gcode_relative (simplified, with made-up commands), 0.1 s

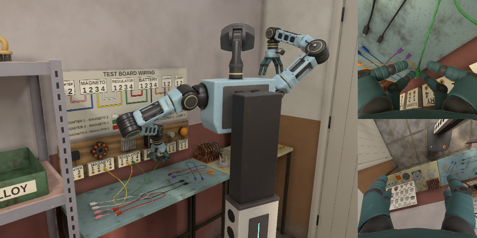R 266 -393 624, 0 0 -100, 0 100 0, 112, tips 19 -66 131, 19 66 131, -19 66 131, -19 -66 131. L 411 254 127, 29 -19 -94, 55 84 0, 29, tips 19 23 109, 19 -23 109, -19 -11 132, -19 11 132. Base. Camera -946 686 692, 90 -37 -22, -38 -93 -1

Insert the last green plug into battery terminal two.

T2 G91 G1 X-1.1 Y-2.4 Z5.4 A0.1 B0.0 C6.5 S29.9
